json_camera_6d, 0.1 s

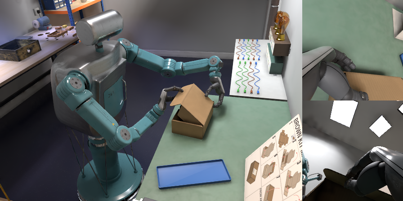R 155 -48 1315, 96 -27 -6, -27 -86 -44, 0, tips 14 37 123, 21 48 124, 4 51 124. L 319 -3 1330, -60 69 -40, -68 -71 -20, 61, tips 15 -10 124, 21 -84 126, 5 -87 125. Base. Camera 1582, -8 -85 -52
{"right": {"position": [0.155, -0.048, 1.315], "rotation": [-0.068, -0.438, 0.896, -0.268, -0.857, -0.439], "gripper": 0.000, "thumb": [0.014, 0.037, 0.123], "index": [0.021, 0.048, 0.124], "middle": [0.004, 0.051, 0.124]}, "left": {"position": [0.319, -0.003, 1.330], "rotation": [0.427, -0.150, -0.892, -0.676, -0.708, -0.205], "gripper": 0.061, "thumb": [0.015, -0.010, 0.124], "index": [0.021, -0.084, 0.126], "middle": [0.005, -0.087, 0.125]}, "base": [0.000, 0.000, 0.000]}

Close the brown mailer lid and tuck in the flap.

{"right": {"position": [0.163, -0.043, 1.314], "rotation": [-0.065, -0.440, 0.896, -0.251, -0.861, -0.442], "gripper": 0.000, "thumb": [0.022, 0.074, 0.103], "index": [0.018, 0.026, 0.111], "middle": [0.005, 0.037, 0.117]}, "left": {"position": [0.317, -0.001, 1.332], "rotation": [0.434, -0.138, -0.890, -0.665, -0.716, -0.213], "gripper": 0.058, "thumb": [0.015, -0.009, 0.124], "index": [0.021, -0.084, 0.126], "middle": [0.002, -0.080, 0.125]}, "base": [0.000, 0.000, 0.000]}
